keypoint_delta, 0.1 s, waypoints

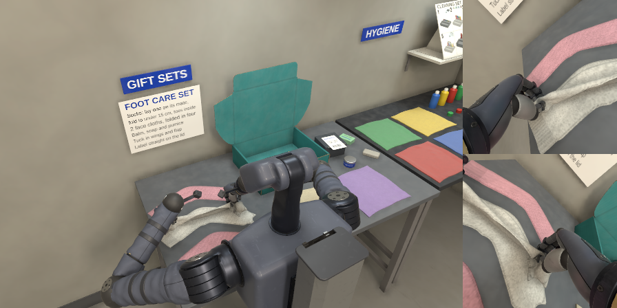R -32 972 993, 0 100 0, -50 0 87, 0, tips 14 48 121, 21 59 126, 2 56 125, -12 50 122, -28 52 109. L -268 971 904, 0 100 0, 55 0 -84, 1, tips 17 -45 121, 21 -61 124, 4 -60 124, -13 -58 122, -28 -60 109. Base. Camera 1809, -2 58 81, 100 3 0

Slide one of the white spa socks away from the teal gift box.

R505510484500500502500500502t507530482i499475489m502489495r500501500l500500500 L505510486498500502502500494t501491496i501507498m500503499r500499500l500500500 B500500500
